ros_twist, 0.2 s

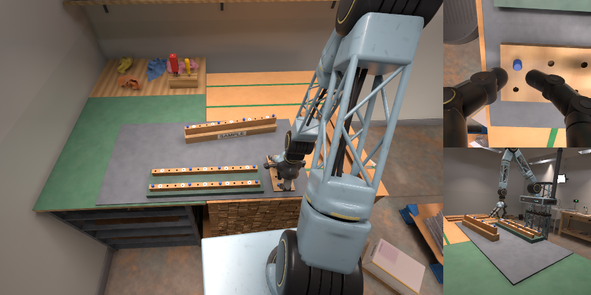R 448 -123 76, 0 0 -100, 100 -7 0, 20, tips 0 -23 176, 30 125 157, 0 20 178, -30 125 157. Camera 14 195 939, 60 -7 -80, -11 -99 0

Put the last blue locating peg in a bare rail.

twist: {linear: {x: -0.001, y: 0.002, z: -0.075}, angular: {x: 0.00, y: 0.00, z: 0.00}}
gripper: {position: 0.020}
thumb: {thumb_x: 0.000, thumb_y: 0.000, thumb_z: 0.000}
index: {index_x: 0.000, index_y: 0.000, index_z: 0.000}
middle: {middle_x: 0.000, middle_y: 0.000, middle_z: 0.000}
ring: {ring_x: 0.000, ring_y: 0.000, ring_z: 0.000}
